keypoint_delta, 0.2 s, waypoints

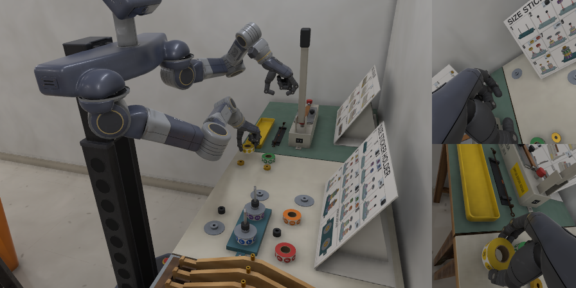R 102 645 1256, 0 100 0, 85 0 52, 49, tips 15 12 125, 24 76 126, 6 77 125, -10 40 60, -21 41 54. L 207 387 1131, 0 100 0, -97 0 23, 23, tips 17 -20 107, 16 -74 108, 6 -44 74, -10 -40 66, -22 -39 60. Base. Camera 697, -2 45 89, 100 5 0

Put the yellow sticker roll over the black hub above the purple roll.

R500485464511501507486501492t501518498i499491499m500490498r500500498l500500498 L500500500496500501504500499t500500500i500500500m500500500r500500500l500500500 B500500500
